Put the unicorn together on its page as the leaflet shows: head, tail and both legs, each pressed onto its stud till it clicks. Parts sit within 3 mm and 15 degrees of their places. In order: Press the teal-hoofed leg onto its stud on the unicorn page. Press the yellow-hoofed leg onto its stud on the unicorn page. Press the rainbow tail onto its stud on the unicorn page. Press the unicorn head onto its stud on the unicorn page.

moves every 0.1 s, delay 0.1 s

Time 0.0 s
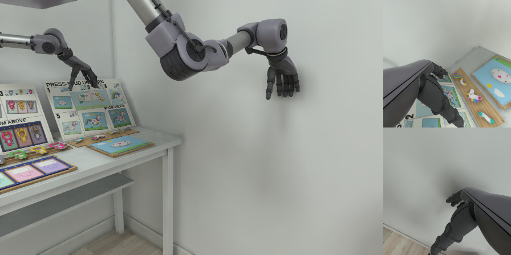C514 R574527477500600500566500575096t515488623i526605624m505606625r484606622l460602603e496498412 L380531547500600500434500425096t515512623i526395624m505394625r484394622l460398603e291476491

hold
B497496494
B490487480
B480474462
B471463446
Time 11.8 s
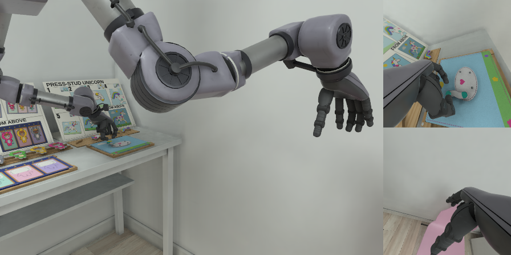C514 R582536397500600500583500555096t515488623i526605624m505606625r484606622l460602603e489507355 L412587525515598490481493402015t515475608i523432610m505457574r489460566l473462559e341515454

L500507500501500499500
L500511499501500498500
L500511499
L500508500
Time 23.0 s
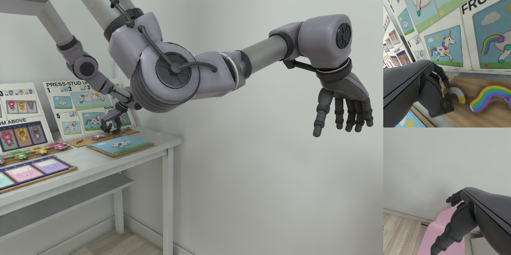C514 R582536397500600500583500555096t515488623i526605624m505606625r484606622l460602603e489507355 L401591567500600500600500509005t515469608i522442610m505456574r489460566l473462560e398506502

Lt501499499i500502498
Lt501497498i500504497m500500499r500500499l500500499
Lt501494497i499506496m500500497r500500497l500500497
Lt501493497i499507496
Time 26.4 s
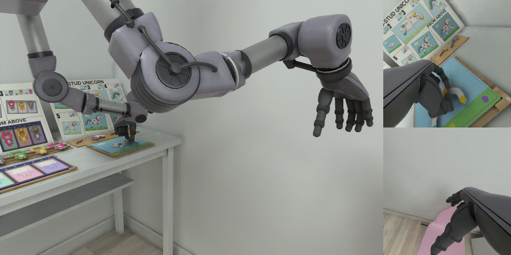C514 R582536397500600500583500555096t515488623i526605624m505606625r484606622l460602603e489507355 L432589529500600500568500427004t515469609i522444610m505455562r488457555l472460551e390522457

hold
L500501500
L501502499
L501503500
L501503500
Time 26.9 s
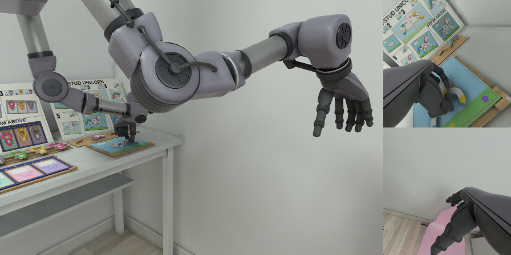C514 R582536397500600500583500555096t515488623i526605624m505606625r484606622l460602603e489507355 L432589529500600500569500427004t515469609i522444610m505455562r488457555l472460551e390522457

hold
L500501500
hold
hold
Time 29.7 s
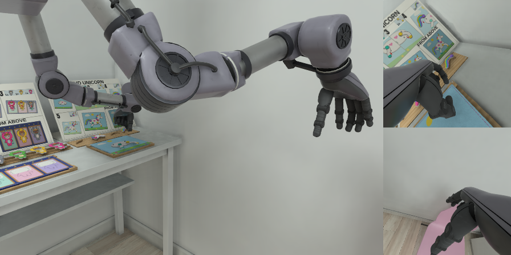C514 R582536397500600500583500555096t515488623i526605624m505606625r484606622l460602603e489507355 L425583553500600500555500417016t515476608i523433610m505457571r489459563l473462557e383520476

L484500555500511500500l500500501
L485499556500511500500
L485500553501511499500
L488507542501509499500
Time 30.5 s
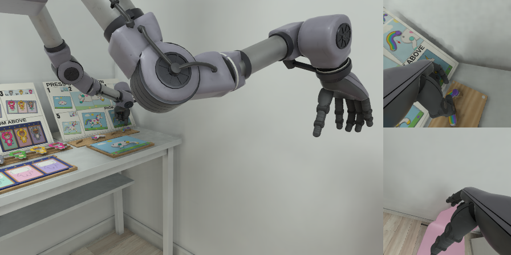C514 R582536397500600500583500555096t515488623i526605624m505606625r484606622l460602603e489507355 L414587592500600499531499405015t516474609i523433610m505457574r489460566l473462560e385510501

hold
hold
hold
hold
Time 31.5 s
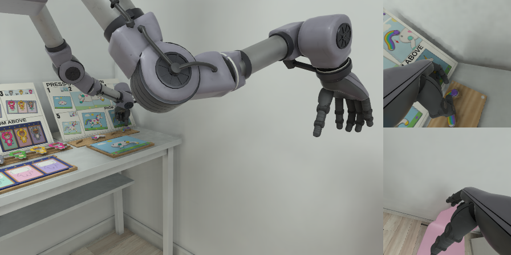C514 R582536397500600500583500555096t515488623i526605624m505606625r484606622l460602603e489507355 L415587592500600500531500405015t516474609i523433610m505457574r489460566l473462560e386509501

L501510500
L501512500
L501509500
hold
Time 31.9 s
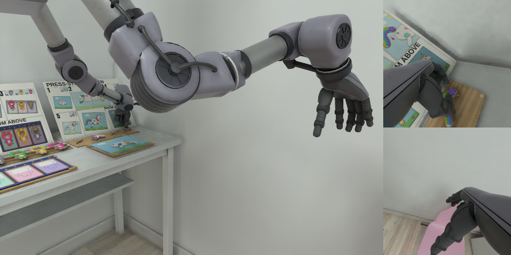C514 R582536397500600500583500555096t515488623i526605624m505606625r484606622l460602603e489507355 L415590592500600500531499405015t516474609i523433610m505457574r489460566l473462560e389509502

hold
L500500500
hold
Lt500499500i500502500
Lt500496500i500505500
hold
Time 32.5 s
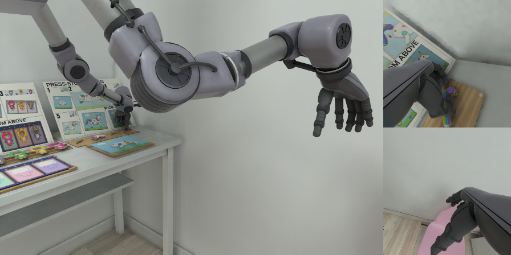C514 R582536397500600500583500555096t515488623i526605624m505606625r484606622l460602603e489507355 L415592592500600500531500405014t516474609i523433610m505457574r489460566l473462560e390508502

Lt500496500i500505500
Li500505500
Lt500498500i500505500
Lt500498500i500505500
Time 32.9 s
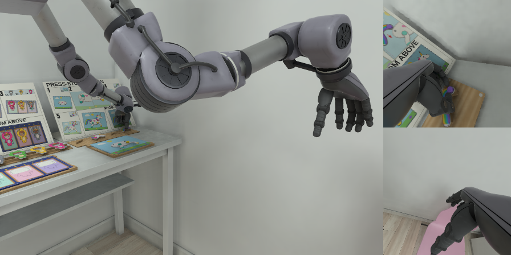C514 R582536397500600500583500555096t515488623i526605624m505606625r484606622l460602603e489507355 L415592592500600500531500405007t516470609i522439610m505457574r489460566l473462560e390508502

Lt500497500i500505500
Lt500500499i500502499
Lt500497498i500504497m500500499r500500499l500500499
Lm500500497r500500497l500500497
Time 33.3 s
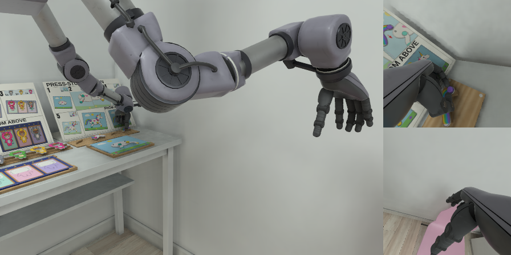C514 R582536397500600500583500555096t515488623i526605624m505606625r484606622l460602603e489507355 L415591592500600500531500405005t516469609i522442611m505457574r489460566l473462560e390508502

L500497500t501494498i500506497
L500493500t501493498m500500497r500500497
L500489500t501492497i500507497m500500497r500500497l500500498
L500489500i499508496m500500497l500500498
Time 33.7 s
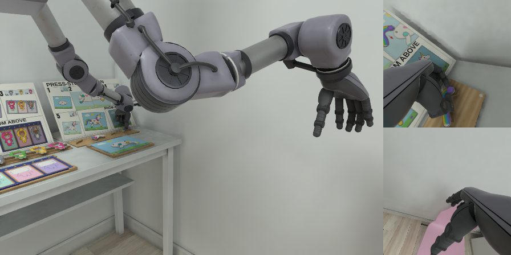C514 R582536397500600500583500555096t515488623i526605624m505606625r484606622l460602603e489507355 L415590592500600500531500405005t515470609i522443610m505457571r489460563l473462557e389509502

L500492500t501492497m500500497r500500497l500500498
Lm500500497r500499497l500500498
hold
Lm500500497r500499498l500499498
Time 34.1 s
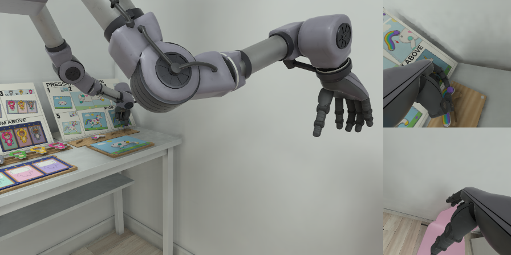C514 R582536397500600500583500555096t515488623i526605624m505606625r484606622l460602603e489507355 L415587592500600500531500405005t515469609i522443610m505457568r489460560l473462555e386510501

L500499497
L500498480500498500500m500499498r500499498l500499498
L500496460500496500500
L500496448500495500500
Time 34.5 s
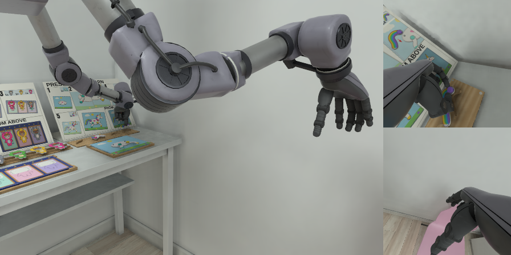C514 R582536397500600500583500555096t515488623i526605624m505606625r484606622l460602603e489507355 L415586590500600500532500405005t515469609i522443610m505456564r488458557l473461552e384511499

L500496447500495500500m500499499r500499500l500499499
L501495449500494500500
L501496447500494500500
L501498447499495500500
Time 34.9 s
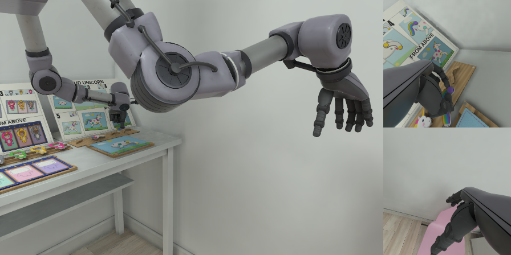C514 R582536397500600500583500555096t515488623i526605624m505606625r484606622l460602603e489507355 L415584566500600501540501408005t515469609i522443610m505455563r488457556l472460551e373518484

L500499447499495500500
L501500448499494500500
L501502447500494500500
L501504448500495500500
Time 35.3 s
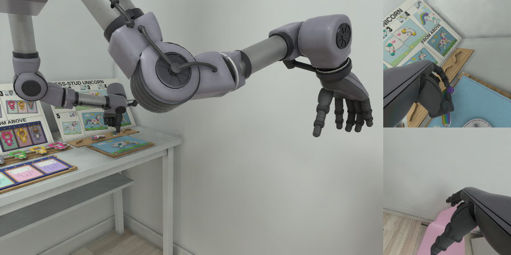C514 R582536397500600500583500555096t515488623i526605624m505606625r484606622l460602603e489507355 L415584545500600500547500412006t515469609i522443610m505455563r488457556l472460551e368522468

L500504448499495500500
L500505452499495500500
L500506460500496500500
L501510476500498500500
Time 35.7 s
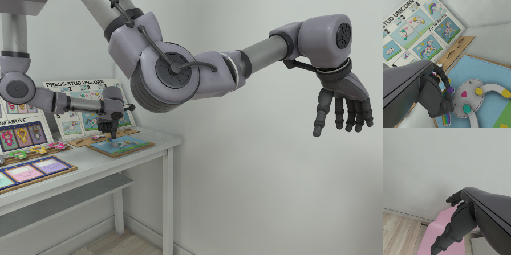C514 R582536397500600500583500555096t515488623i526605624m505606625r484606622l460602603e489507355 L415585526500600500552500415006t515469609i522443610m505455563r488457556l472460551e369522450

L501512491
L500509500
hold
hold
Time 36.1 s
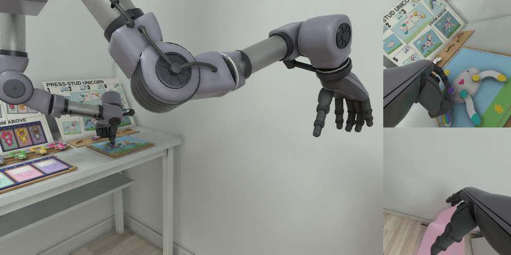C514 R582536397500600500583500555096t515488623i526605624m505606625r484606622l460602603e489507355 L415589520500600500554500416005t515469609i522443610m505455563r488457556l472460551e370522445

hold
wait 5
L499500500500501500500
L499501500500502500500
L499503500500502500500
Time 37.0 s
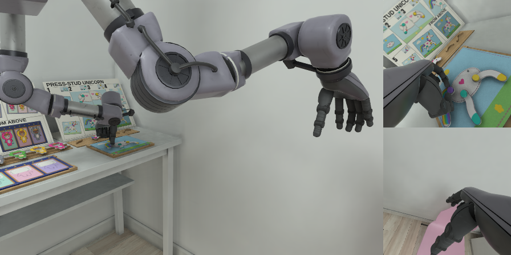C514 R582536397500600500583500555096t515488623i526605624m505606625r484606622l460602603e489507355 L415589520500600500553500415005t515469609i522443610m505455563r488457556l472460551e369522445

L500505500
L500504500
hold
hold
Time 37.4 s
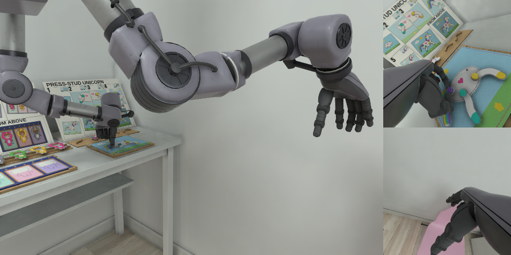C514 R582536397500600500583500555096t515488623i526605624m505606625r484606622l460602603e489507355 L415590520500600500552500414006t515470609i522443610m505455563r488457556l472460551e369522445

hold
L499501500500502500500
L499503500500503500500
L499504500
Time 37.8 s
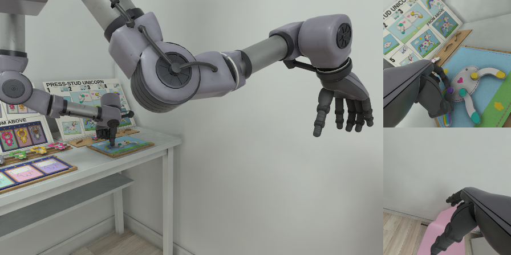C514 R582536397500600500583500555096t515488623i526605624m505606625r484606622l460602603e489507355 L415591520501600500550500414006t515470609i522443610m505455563r488457556l472460551e369522445

L499504500
hold
Lt503492498
L499501499
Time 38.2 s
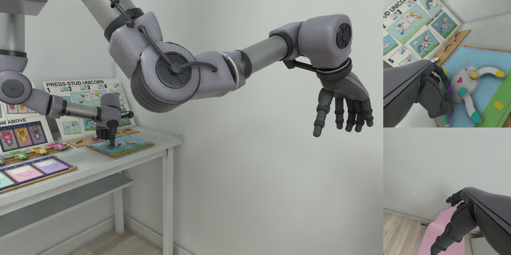C514 R582536397500600500583500555096t515488623i526605624m505606625r484606622l460602603e489507355 L415591520501600500550500413006t515470608i522443610m505455563r488457556l472460551e369522445

L499498499
L499497500
hold
Lt502491496
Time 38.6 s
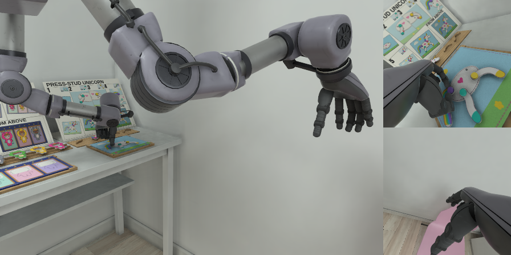C514 R582536397500600500583500555096t515488623i526605624m505606625r484606622l460602603e489507355 L415590520501600500549500413006t516470610i522443610m505455563r488457556l472460551e368522445

L500500500
hold
L500499500
L500497500
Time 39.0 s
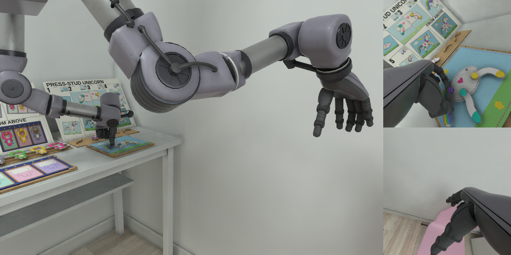C514 R582536397500600500583500555096t515488623i526605624m505606625r484606622l460602603e489507355 L415590520500600500549500413006t516470609i522443610m505455563r488457556l472460551e369522445

L500497500500501500500
L500497500500503500500
hold
hold
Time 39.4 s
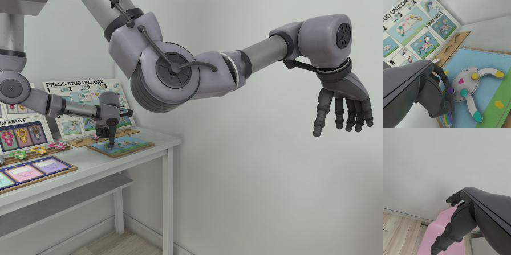C514 R582536397500600500583500555096t515488623i526605624m505606625r484606622l460602603e489507355 L415589520500600500547500412006t516470609i522443610m505455563r488457556l472460551e368522444

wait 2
L500501500
L500503500500499500500
L500505500
hold
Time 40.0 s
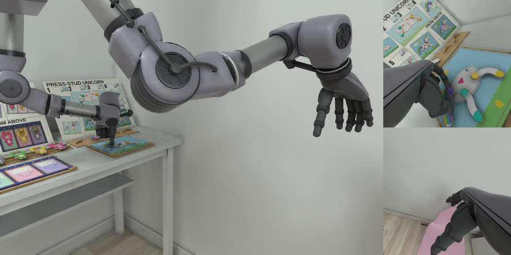C514 R582536397500600500583500555096t515488623i526605624m505606625r484606622l460602603e489507355 L415590520500600500548500412006t516470609i522443610m505455563r488457556l472460551e368522444

hold
hold
L500502500
L500503500
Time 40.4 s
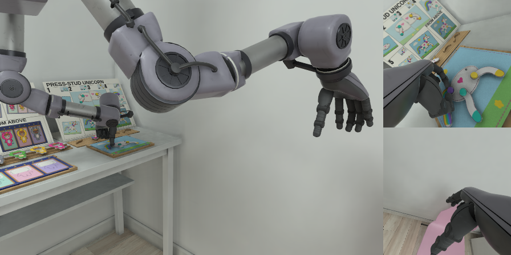C514 R582536397500600500583500555096t515488623i526605624m505606625r484606622l460602603e489507355 L415590520500600500548500412006t516470609i522443610m505455563r488457556l472460551e368522445

L500503499
L500504499
hold
hold
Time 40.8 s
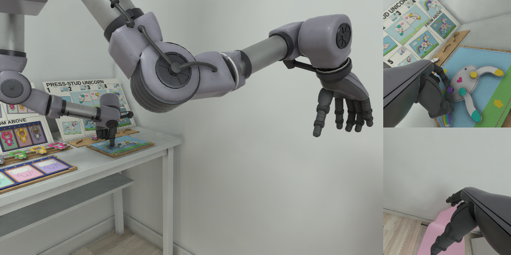C514 R582536397500600500583500555096t515488623i526605624m505606625r484606622l460602603e489507355 L415591520500600500548500412006t515470609i522443610m505455563r488457556l472460551e368522445

L500500499
L499497499
L500497500
L500498500
hold
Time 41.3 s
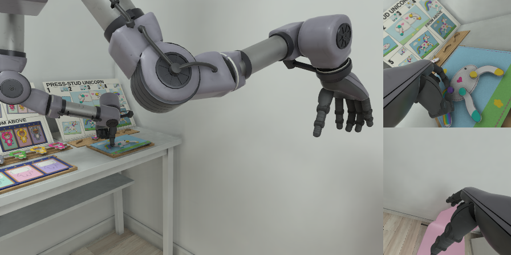C514 R582536397500600500583500555096t515488623i526605624m505606625r484606622l460602603e489507355 L415590520500600500548500412006t516470609i522443610m505455563r488457556l472460551e368522444

hold
L499501500t501496498i499504497
L499502500t500501500i500501500
Li500499500
L499499500t500501500
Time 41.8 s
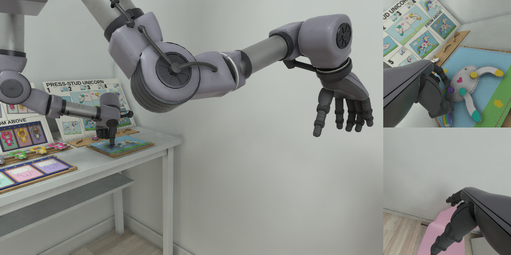C514 R582535397500600500583500555096t515488623i526605624m505606625r484606622l460602603e489507355 L415590520500600500548500412006t516470609i522443610m505455563r488457556l472460551e368522444

L499487501500501500500t500501500i500498500
L498477503500504500500t500503500i501494500m500501504r500501504l500501503
L493480508500514500500t500506500i501491499m500500506r500501505l501502505
L487490513500525500500t500509501i501489500m500500506r500501505l501502507
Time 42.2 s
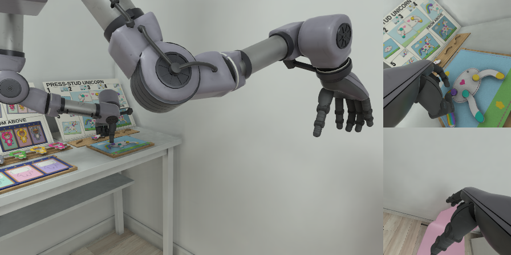C514 R582536397500600500583500555096t515488623i526605624m505606625r484606622l460602603e489507355 L415586521501600500546500411008t516471609i522441610m505455564r488457557l472460551e367521444

L482497516500531500500t500509499i501489499m500500506r500501505l500501505
L482499517500532500500t500508499i501492500m500501505r500501504l500500503
L483500517500531500500t500504499m500501504r500501504l500500502
L483500517500532500500t500501500i500498500
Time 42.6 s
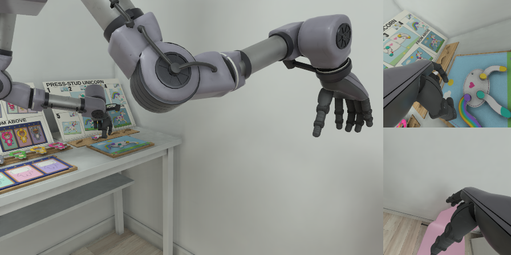C514 R582536397500600500583500555096t515488623i526605624m505606625r484606622l460602603e489507355 L408583527500600500509500400024t516481608i523428610m505456572r489459563l473462558e351518449

L483500518500532499500t500499500m500500501
L483499518500531499500m500500501
L483499518500531499500
L482500517500532500500
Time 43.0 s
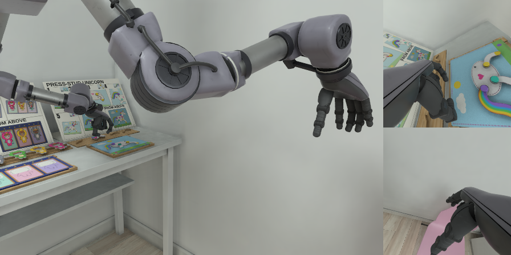C514 R582536397500600500583500555096t515488623i526605624m505606625r484606622l460602603e489507355 L402583534500600500465500406026t516482608i523426610m505456574r489459566l473462559e333510461

L482500517500532500500
L483500518500532499500
L483500518500531499500
L483500517500530500500
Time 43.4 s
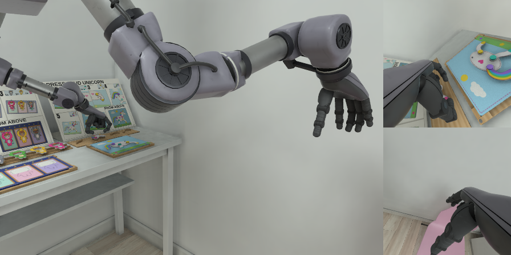C514 R582536397500600500583500555096t515488623i526605624m505606625r484606622l460602603e489507355 L395584540500600500427500431026t516482608i523426610m505456574r489459566l473462559e321498478

L486506513500524500500
L491512509500517500500
L496511504499509500500
L499504501
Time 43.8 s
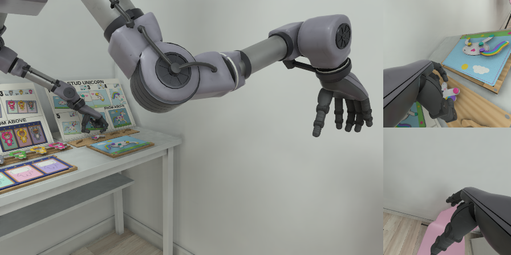C514 R582536397500600500583500555096t515488623i526605624m505606625r484606622l460602603e489507355 L389586546500600501408500460026t516482608i523426610m505456574r489459566l473462559e320490491

hold
L500500500500500500500
hold
hold
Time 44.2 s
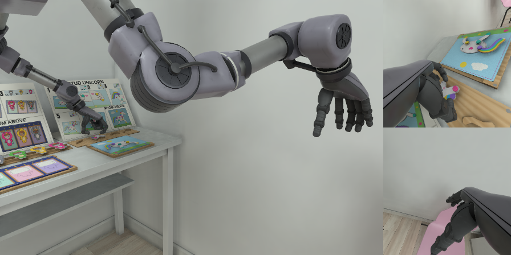C514 R582536397500600500583500555096t515488623i526605624m505606625r484606622l460602603e489507355 L389587547500600500407500463026t516482608i523426610m505456574r489459566l473462559e321490492

L500505500
L501510500
L501512500
L501509499
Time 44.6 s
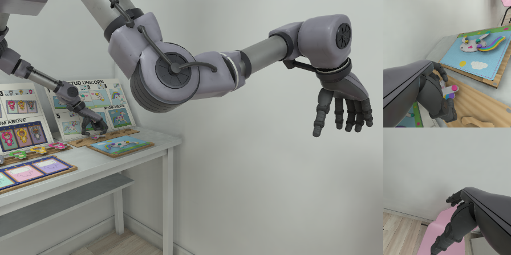C514 R582536397500600500583500555096t515488623i526605624m505606625r484606622l460602603e489507355 L389589547500600500407500463026t516482608i523426610m505456574r489459566l473462559e322492491

L500505500
L500502500
hold
hold
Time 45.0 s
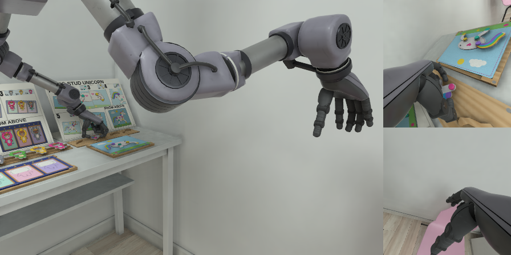C514 R582536397500600500583500555096t515488623i526605624m505606625r484606622l460602603e489507355 L389591547500600500407500463026t516482608i523426610m505456574r489459566l473462559e324494490

Lt500496500i500503500
Lt500494500i500505500
hold
Li500505500
Li500505500
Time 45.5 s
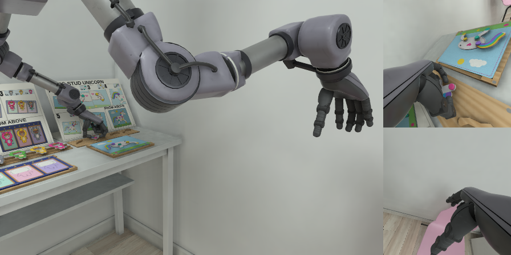C514 R582536397500600500583500555096t515488623i526605624m505606625r484606622l460602603e489507355 L389591547500600500407500463019t516477608i523430610m505456574r489459566l473462559e324494490

Lt500499500i500505500
Lt500498500i500505500
Lt500502500i500501500
Lt500499499i500502498m500500499l500500499
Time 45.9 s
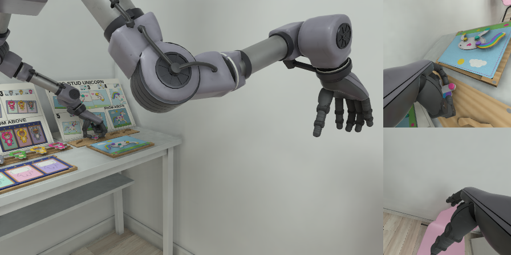C514 R582536397500600500583500555096t515488623i526605624m505606625r484606622l460602603e489507355 L389591547500600500407500463015t516476609i523435610m505456574r489459566l473462559e324494490

Lt501496498i500504497m500500497r500500497l500500498
Lt501492498i500507497l500500497
Lm500500497r500500497
L500498500t500494498m500500497r500500497l500500498
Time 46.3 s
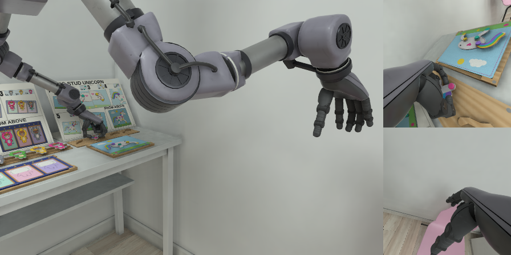C514 R582536397500600500583500555096t515488623i526605624m505606625r484606622l460602603e489507355 L389591547500600500407500463015t516476608i523434609m505456572r489459563l473462557e324494490

L500495500m500500497l500500498
L500491500m500500497r500500497l500500498
L500489500m500500497r500499497l500500498
L499490500
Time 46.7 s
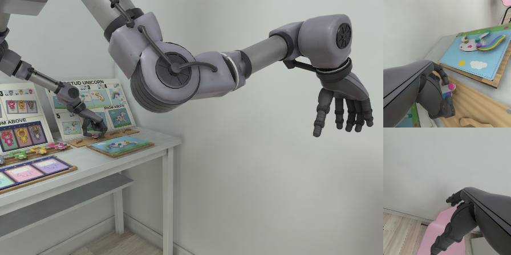C514 R582536397500600500583500555096t515488623i526605624m505606625r484606622l460602603e489507355 L389589547500600500407500463015t515476609i523435610m505456568r489459560l473462555e322493491

Lm500500497r500499497l500499498
hold
Lt502494498m500500497r500499498l500499498
hold
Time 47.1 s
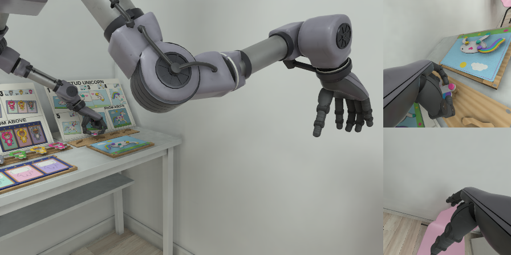C514 R582536397500600500583500555096t515488623i526605624m505606625r484606622l460602603e489507355 L389587547500600500407500463015t515476609i523435610m505456565r488458557l473462553e321490492

L510498497500498500500
L528494492500493500500m500499499l500499499
L543492487500489500500
L548493485500487500500
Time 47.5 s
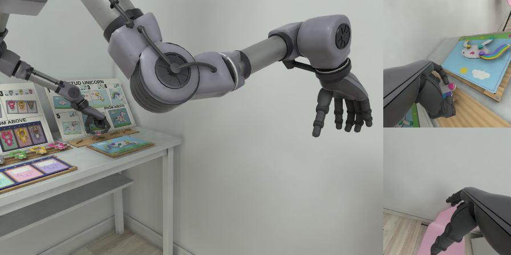C514 R582536397500600500583500555096t515488623i526605624m505606625r484606622l460602603e489507355 L393586545500600500409500459015t516476609i523435610m505456563r488457556l473461552e322494489

L547496486500487500500
L546499486501486500500
L544503487501487500500
L539506488500489500500
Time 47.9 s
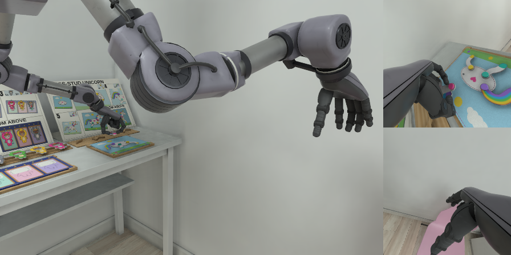C514 R582536397500600500583500555096t515488623i526605624m505606625r484606622l460602603e489507355 L415584539500600500420500441016t516476609i523435610m505455563r488457556l472460551e335509476

L527509492500493500500
L513512496
L502511499
L499506500
